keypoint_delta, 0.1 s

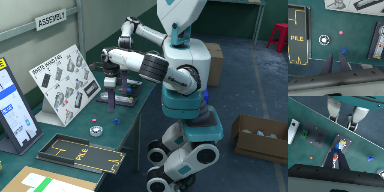R -80 677 1355, 0 100 0, 5 0 -100, 17. L -123 649 1094, 0 100 0, 2 0 100, 26. Base. Camera 755, 2 47 88, 100 -4 0

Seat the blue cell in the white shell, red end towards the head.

R497508487507500494490500504 L500500500 B500500500
